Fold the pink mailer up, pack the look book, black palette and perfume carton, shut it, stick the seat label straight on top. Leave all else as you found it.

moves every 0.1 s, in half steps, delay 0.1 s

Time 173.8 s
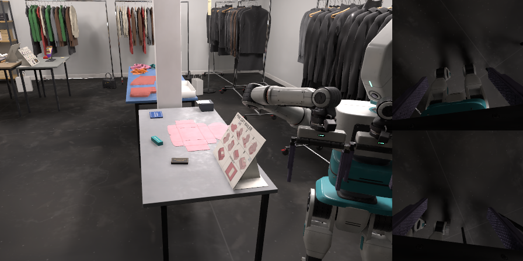C523 R583625439494598484408500538128e553576514 L640637456500600500408500538128e706577421

B573497443
B573496443
B572496443
B571496444
B570496445
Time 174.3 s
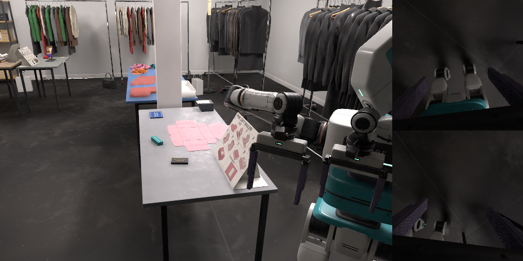C523 R548626427490598486418500558128e535576507 L607637431500600500418500557128e664577382

B568497446
B566497448
B564497450
B562497452
B559498454
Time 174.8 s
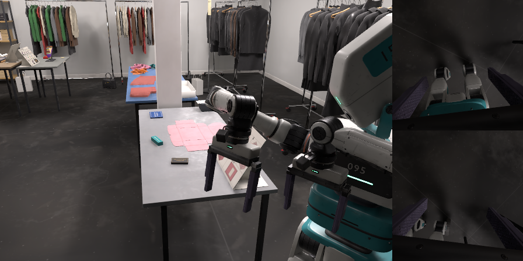C523 R515626423488598488431500573128e518576504 L574637415500600500431500573128e620577356

B556498456
B552498458
B549498461
B546498464
B543499467
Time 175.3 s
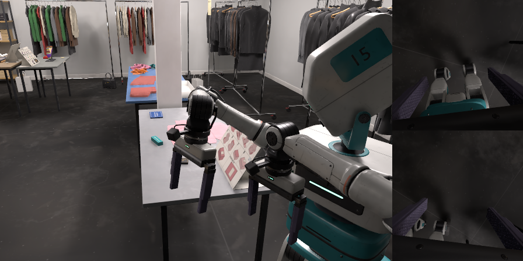C523 R489626425486598490444500583128e505576504 L546637408500600500443500582128e582577342

B539499470
B534499473
B530499476
B526500480
R501500499 B521500483
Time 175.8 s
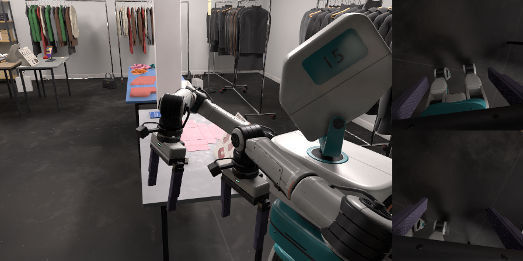C523 R473626428485598491452500588128e496576505 L527637405500600500452500588128e557577336

L501500499 B517500487
B512500490
B508500494
hold
hold
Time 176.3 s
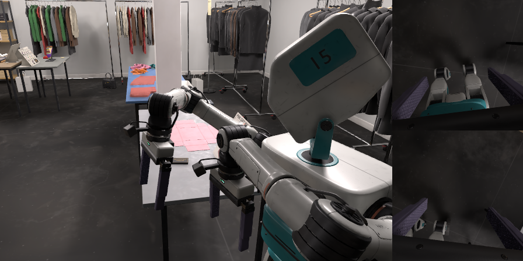C523 R467626429485599492455500589128e493576506 L521637404500600500455500589128e548577335

hold
hold
R499500499
hold
hold
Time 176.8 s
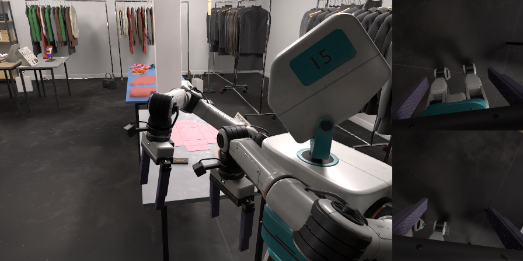C523 R467626428485598492455500589128e493576506 L522637404500600500455500589128e549577335

hold
B504500497
B512500490
B521500483
B530499476
R497502500 B538499469
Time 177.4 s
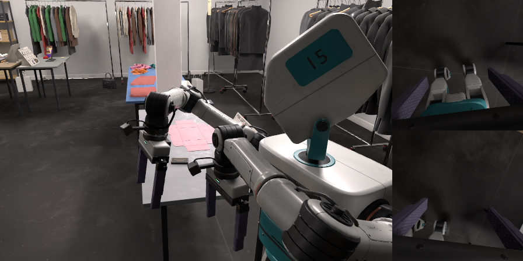C523 R462625430484598492458500591128e490576507 L515637404500600500458500591128e537577333

B546498462
B552498457
R499502501 B557498453
L499500501 B561497450
B565497447
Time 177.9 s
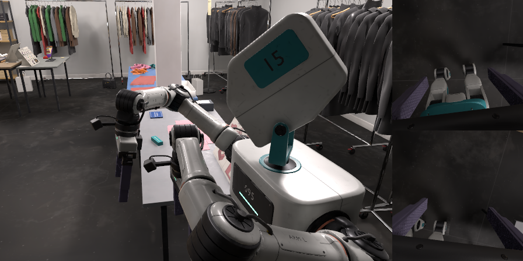C523 R439626441483598495473500596128e477576512 L487637406500600500473500596128e494577333

R499500501 B567497444
B568496443
B568496444
B566497446
B563497448
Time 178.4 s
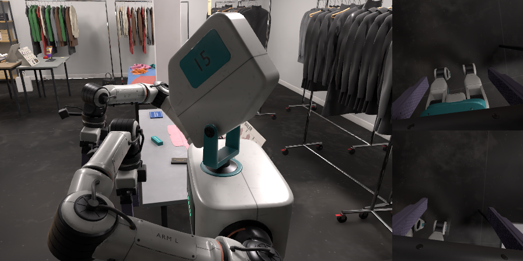C523 R410626461483598499495500600128e463576522 L450637417500600500494500600128e442577344

B559497451
L501500501 B555497455
B549498460
B542499466
B534499472
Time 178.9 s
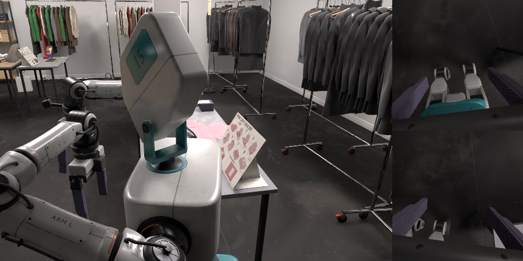C523 R390626481483599502512500599128e454576532 L422637431500600500512500599128e403577359

R501498499 B525499478
B516500486
L501500499 B508500493
B505500497
R501500499 B509500495
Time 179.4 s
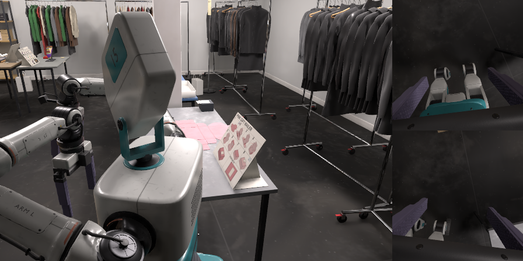C523 R384626489483599503518500598128e451576535 L413637437500600500518500598128e392577365

L500500500 B517500489
B526500483
B535500479
R499500501 L499500501 B542499475
B548499470
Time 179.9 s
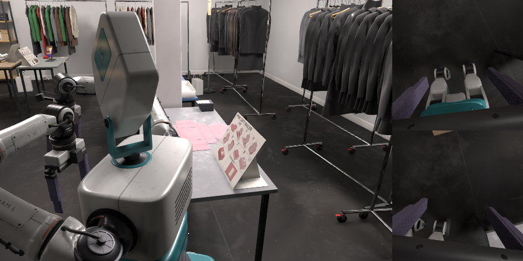C523 R376625497483598504524500597128e445576540 L402637443500600500523500597128e374577374

B553498466
B558498464
B562498461
B566498459
B568497458
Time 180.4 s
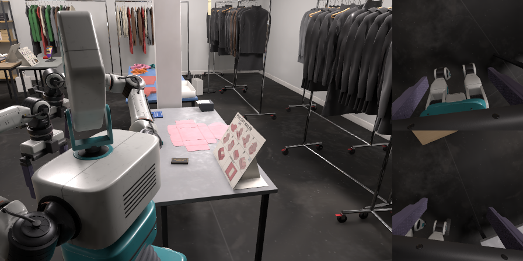C523 R359625519484598506537500593128e432576552 L377637462500600500537500593128e338577399

B569497457
B569497456
R501500501 B568497457
B566497459
B563498460
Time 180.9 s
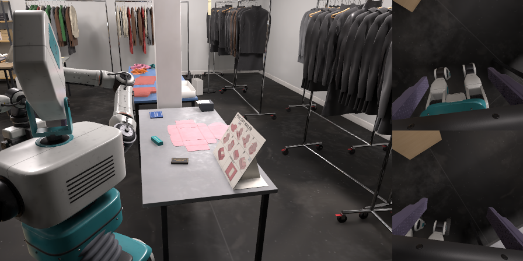C523 R341626548485598509552500586128e419576569 L350637490500600500551500586128e302577433

B559498462
R501500499 B554498466
B549499470
B543499473
B536499477
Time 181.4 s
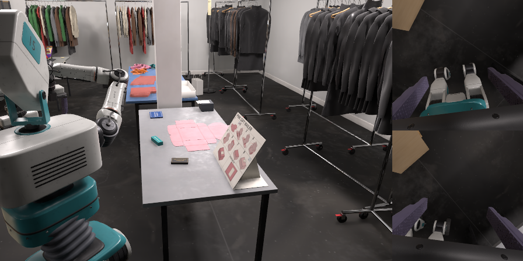C523 R331626574486598510563500578128e412576583 L332637514500600500562500578128e278577463

B529499482
R500498497 B521500487
B512500492
B505500497
B505500497
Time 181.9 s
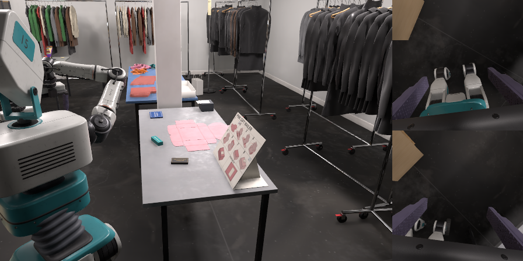C523 R328626584487599511567500574128e409576588 L325637525500600500567500575128e270577474

B512500492
B521500485
B530500480
R500502503 B538499475
B545499471
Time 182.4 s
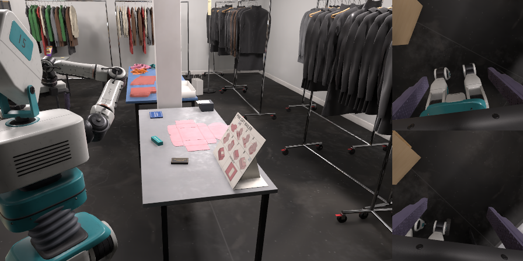C523 R327625593487598512570500571128e407576594 L321637534500600500570500571128e262577489

R500502503 B550499466
B555498463
B560497460
B564497457
B567498455
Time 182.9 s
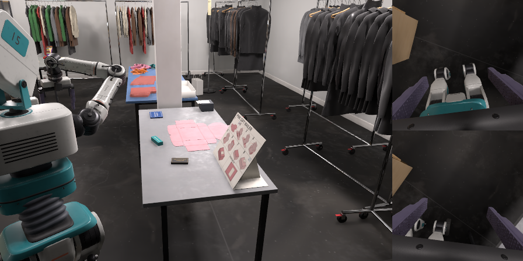C523 R324625620489598514580500560128e404576611 L310637562500600500579500561128e245577528

B569498454
B569497453
R501500501 B568496454
B567497455
B565497456
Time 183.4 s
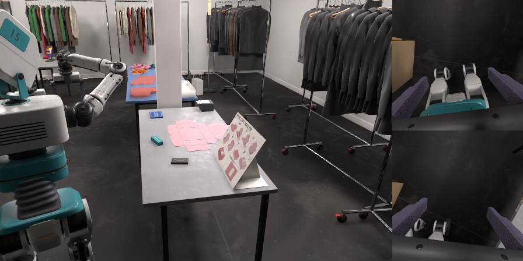C523 R326626654492598515589500545128e404576630 L302637600500600500589500546128e232577577

B561498458
B557498462
B552498465
B546499469
B539499474
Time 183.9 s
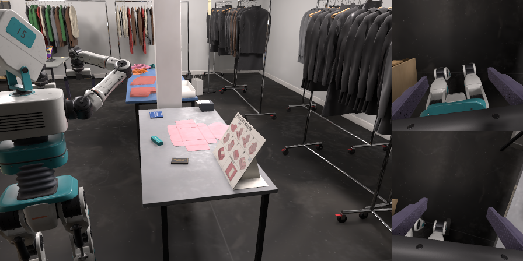C523 R333626682494599516595500531128e406576646 L301637632500600500595500532128e228577618

B531499479
B524500484
R499500499 B516500489
L499500499 B507500495
R500498497
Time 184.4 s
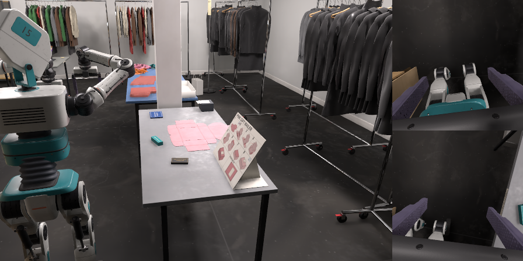C523 R337626694495599516597500525128e407576652 L302637646500600500597500526128e228577634

hold
hold
hold
hold
hold
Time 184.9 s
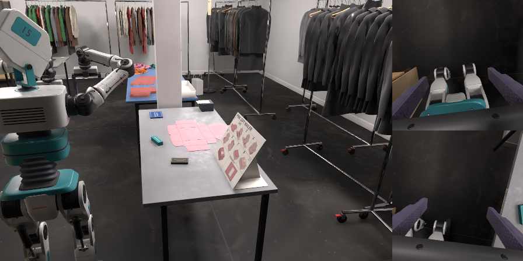C523 R337625693495598517597500525128e407576652 L302637646500600500597500526128e228577634

hold
B502500498
B508500492
B515500484
B523500477
B530499470
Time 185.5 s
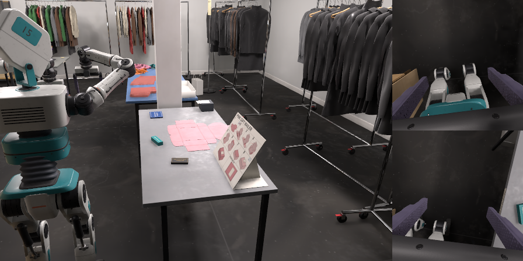C523 R340625697496598517598500522128e409576654 L303637650500600500597500522128e229577643

R501502501 B536498464
B542498458
B548498452
L501500501 B553498446
R501500501 B557497442
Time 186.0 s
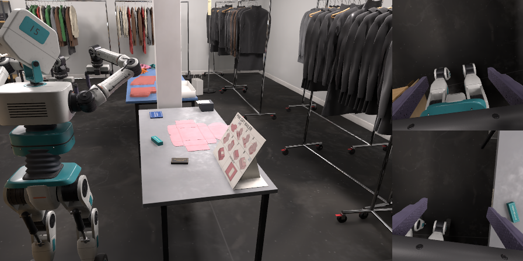C523 R356625712499598517600500506128e418576659 L312637672500600500600500507128e239577680

B561496438
B564496434
B567496432
B569496430
B570495429
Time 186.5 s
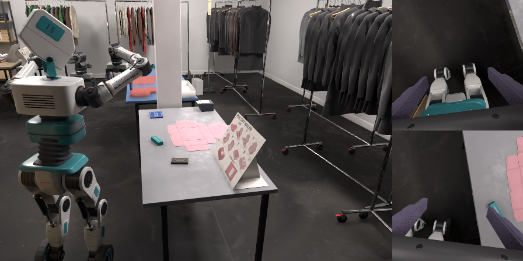C523 R385625731503598517598500481128e432576664 L333637703500600500598500482128e265577729

B570495429
B570495429
B569496430
B567496432
B564496435
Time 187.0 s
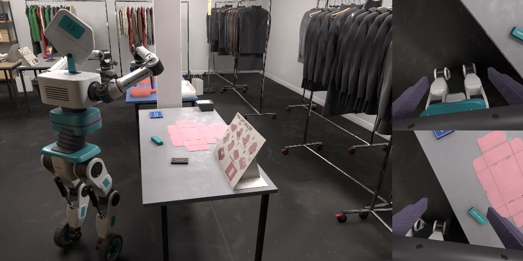C523 R421626743507598516589500455128e448576666 L364637730500600500590500456128e305577774

B561496438
B557497442
B552498447
B547498452
L499500499 B541498458
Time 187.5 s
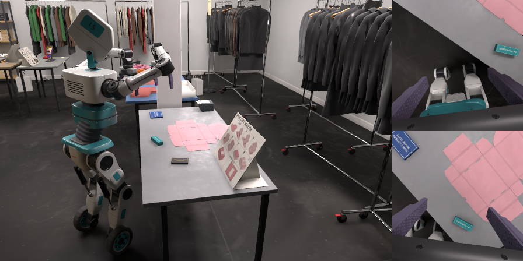C523 R453626745511598514577500436128e461576664 L394637746500600500577500437128e344577800

B535499464
B529499470
R497498500 B522500477
B515500485
R497500500 B508500492
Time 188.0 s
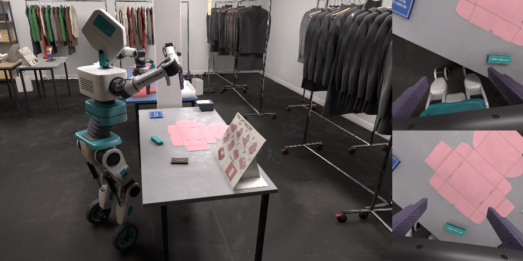C523 R469626743512599512569500428128e467576662 L411637750500600500569500428128e365577809

B503500495
B502500487
B504500474
B506500460
B508500448
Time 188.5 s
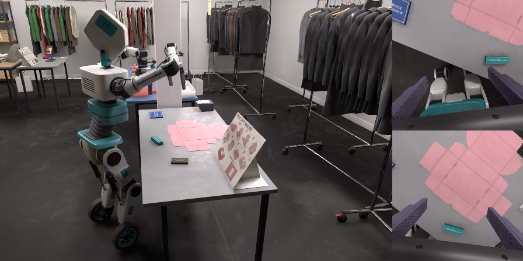C523 R472626737513598511564500424128e465576654 L414637748500600500565500424128e374577809

R501500499 B509499439
B510499433
R500500497 L501500499 B511499429
B511500427
B511500429
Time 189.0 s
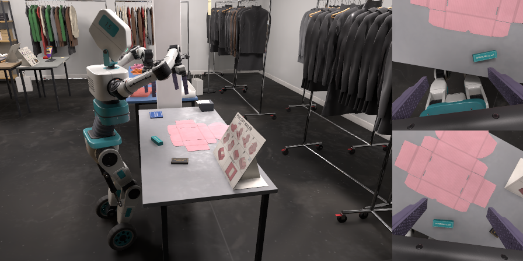C523 R480626708516598508544500410128e451577629 L427637733500600500544500410128e404577802

B510500433
B509499441
B507499450
B506500462
L499500501 B504500475
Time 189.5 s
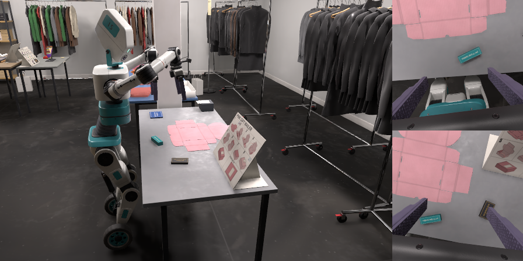C523 R481626681517598504522501402128e436577612 L434637717500600500522500402128e426577791

R502500504 B502500489
L500500503
hold
hold
R500500500
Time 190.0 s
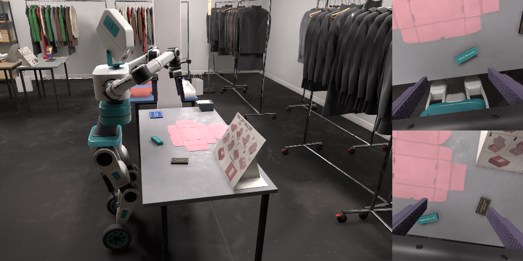C523 R480626678517598504519500402128e435576611 L435637716500600500519500402128e428577790

hold
hold
R520524507500500500460 L520512523501500499460
R543548514500500500460 L543526548500500497460
R564568522500500500460 L562536569500500497460
R572578527 L571542579501500496460
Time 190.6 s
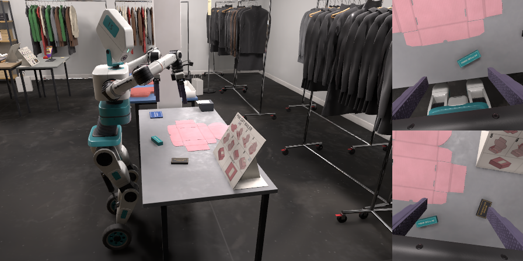C523 R487633680517599503519500402125e440580614 L441641723501600500519500402109e428581798

R574582525499500499460 L574544582501500496460
R575584527500498497460e538526544 L574544582501500496460
R577584528501498499460 L573544583502500494460
R577582525501500499460 L573544583502498494460e484522542
R577582525500500497467 L574542582502498494460
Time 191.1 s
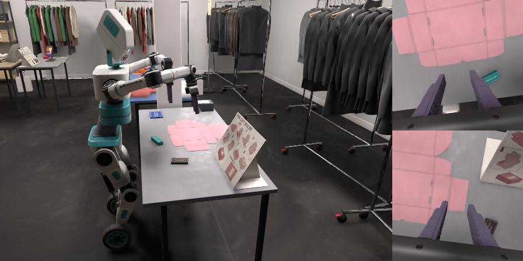C523 R507656687515599503519500402023e451588628 L462653745505600501519500402035e425591813

R577582525 L574542582502500494476
R572580527 L574544582500500494500
R568574523 L574544582500500494500
R556558521 L572544582502500494500
R542542516 L574544582502500494500
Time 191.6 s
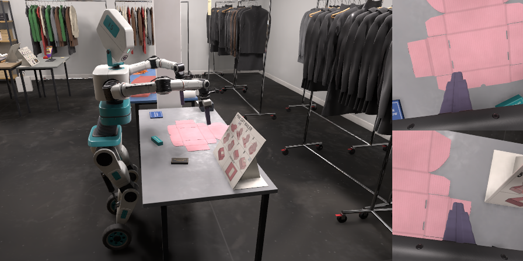C523 R526677693516599503519500402000e459602645 L483665768509600501519500402000e422599820

R525522508 L574542582502500494500
L573542581501500493500
L571542576501500493500
L568538571
L556530558501498496500
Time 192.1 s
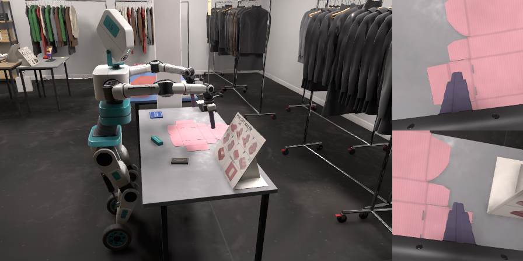C523 R531681695517599503520500402000e460604649 L502677791513599502519500402000e425607817

L541522541502498494500
L524510521
hold
hold
hold
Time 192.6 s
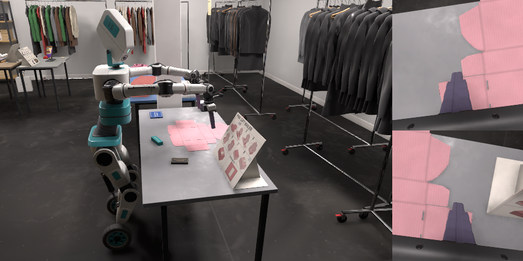C523 R531681695517599503519500402000e460604649 L510682798515599503520500402000e427610814

R500526503 L501526501
R500554506500500497500 L502554504501500499500
R502578507498500496500 L500578506503500497500
R503586508498500496500 L500586506504500496500
R502592510496500496500 L500592506504498498500
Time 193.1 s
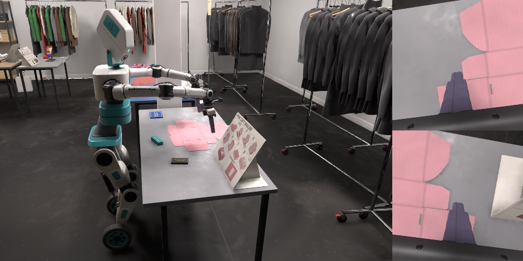C523 R531694696519598502519498402000e460612651 L510694799517599505520501402000e427617814

R502588510 L502588507504498498500
R502566504500500497500 L502566504
R500540500 L500540503
R500518500 L499518499
hold
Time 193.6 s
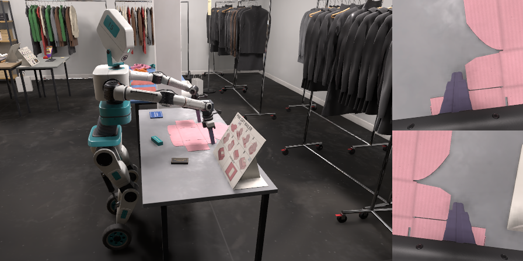C523 R531712697521598501519497402000e460621656 L510712800518598507521503402000e428625810

hold
R498504517 L503504484
R495502530 L507502468
R493484529 L507484468
R494464522 L504464477
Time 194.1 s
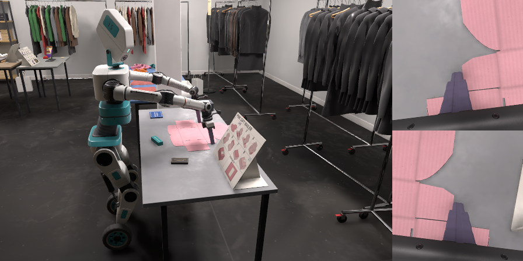C523 R531712699521598499519495402000e460620658 L511712798517598509522505402000e429624809

R492444533e504462504 L507444468
R491444537 L508442464
R496472510507498501500 L502470489491502498500
R504508477510498504500 L494508522489502498500
R508534467 L494534534
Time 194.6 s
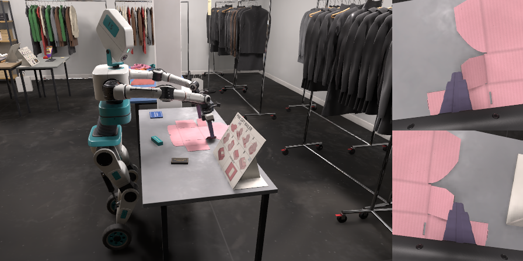C523 R531702702521598501520497402000e460615655 L511702796518598506521502402000e427620812

R504544480 L497544521
R500540500 L501540499
R497524516501498499500 L502524483
R494492524503498500500 L506492476499502499500
R493468529504500501500 L505468473496502499500
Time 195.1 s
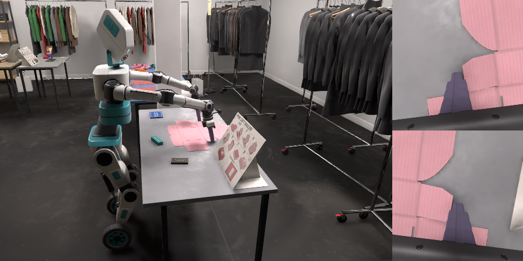C523 R531710700520598504520500402000e460619655 L511710798518598504521500402000e427624811

R490454542509498502500 L509454460491502498500
R489456554514496502500 L511454446487502497500
R484472569519496503500 L514470430481504497500
R482492583520494504500 L518492420479506497500
R485512577517496505500 L518512422481504497500
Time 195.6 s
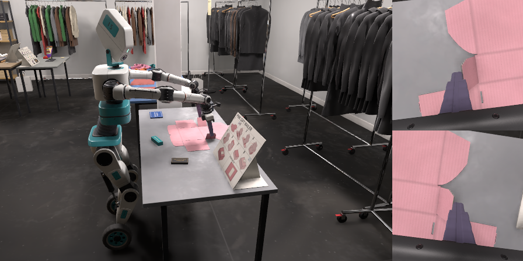C523 R528700712519597514522510403000e460616657 L513700786521598494519490402000e429621810

R484520572517496505500 L516520428483504495500
R486536557516496503500 L511536443486504495500
R492546539511498502500 L509548463489502498500
R497540519507498501500 L505542483493500499500
R499524501 L500524497496500499500
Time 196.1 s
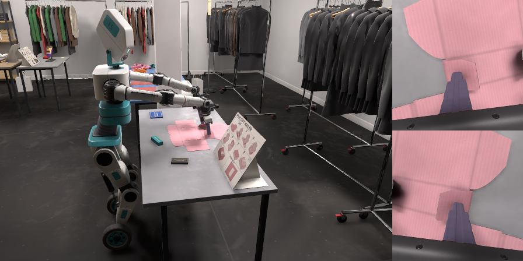C523 R525708727515595528525524406000e459624663 L516708771523595480515476404000e430628803

R500488479497502500500 L491488519503500500500
R496458456490502502500 L480458538510500504500
R478444435485502505500 L453442550512498511500
R458448415481502510500e503440430 L426448560515498516500e474448565
R451464398479502511500 L414464573514498518500
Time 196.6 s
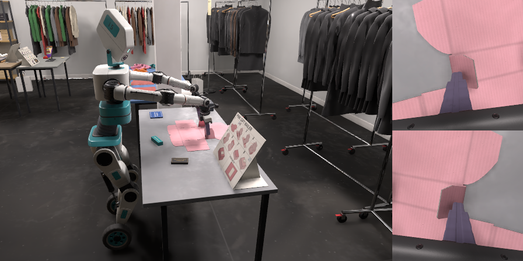C523 R522701716513597520523517404000e460614651 L509701779519597486517483403000e426620815

R452482391481502512500 L413482580511498518500
R458498388484502512500 L416498586511498518500
R465506386485502511500 L419508588509500516500
R469518387485500511500 L426516589509500514500
R474528397486500509500 L434528586508500512500
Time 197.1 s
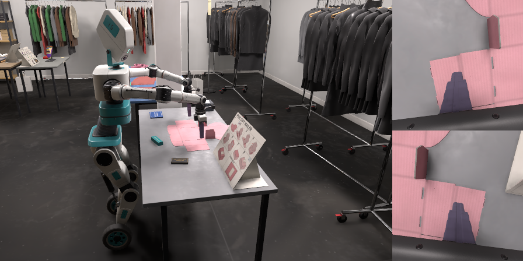C523 R510698686504600505520504402000e456609631 L486698802505600497520496402000e413616832

R487546419488500505500e492508476 L452548569508500509500
R498560442490500502500 L473560551509500505500
R501556472494500500500 L490556526
R498542496 L499542501501500501500
R496522520 L504520480
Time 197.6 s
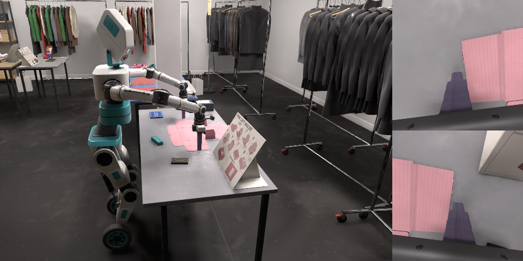C523 R508711670500600497520497402000e455614629 L478711816499600503520503402000e410621834

R493502532 L507502468
R493480532 L507480471
R495454527 L507454474
R494430537 L509430465
R490422545 L509422457
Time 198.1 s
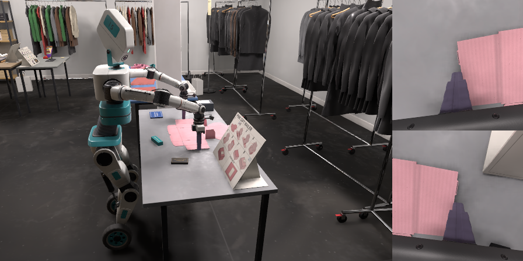C523 R507706673501600494520494402000e455609630 L478706813499600506521506402000e411617833

R490428547 L510428453
R491436546 L510436455e514468491
R490448545 L512446457e516472488
R488460535 L505460464e508482491
R477482490 L476484500e483492517
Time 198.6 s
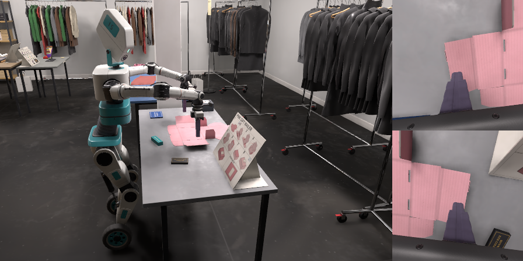C523 R505689684501600496520496402000e456602633 L481689802499600504520504402000e414610831

R459502453 L442502526e453496541
R427520459 L415518508
R403532489e476494452 L405532472
R406548516e490502481 L419550450
R422558530 L443560441
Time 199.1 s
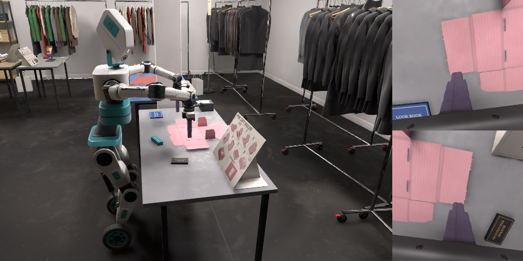C523 R487693679502600497520496402000e450601620 L462693800500600504520503402000e402611841

R448558534 L470558447
R472546531 L488546460
R488526519 L496526478
R498508506
hold
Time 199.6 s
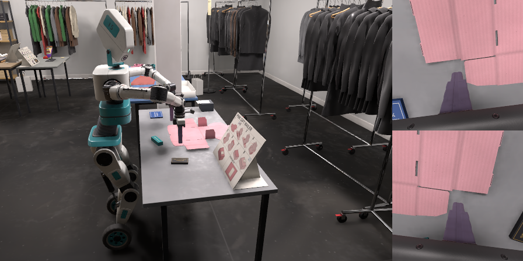C523 R477704686501600496520496402000e453606624 L456705789499600503520503402000e405616838

hold
R500500500
R500504500 L500504500
R500522500 L500522500
R500538500 L500540500
R500540500 L500540500
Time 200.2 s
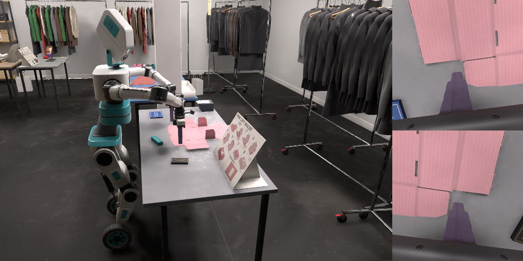C523 R477708686501600496520496402000e453608625 L456708789499600503520503402000e406618838

R500530503 L501530496
R495516517 L503514481
R493502529 L507502471
R495484527 L507484474
R496464520 L507464477
